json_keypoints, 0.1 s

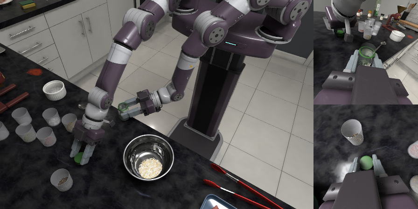R 742 -191 24, 65 0 -76, 1 -100 1, 41. L 507 -187 51, 74 -63 -25, -65 -76 1, 42. Camera 892 207 670, -58 -36 -73, -55 83 3
{"right": {"points": [663.2, -191.2, 114.4, 741.4, -160.7, 23.5, 742.0, -221.3, 23.8]}, "left": {"points": [419.1, -111.1, 80.5, 487.3, -210.3, 51.0, 527.6, -163.0, 50.4]}}

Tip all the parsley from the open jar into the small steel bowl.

{"right": {"points": [663.2, -190.5, 128.8, 741.4, -165.3, 37.8, 741.8, -215.5, 38.1]}, "left": {"points": [421.5, -105.3, 120.3, 495.0, -198.8, 89.9, 528.1, -158.6, 90.5]}}
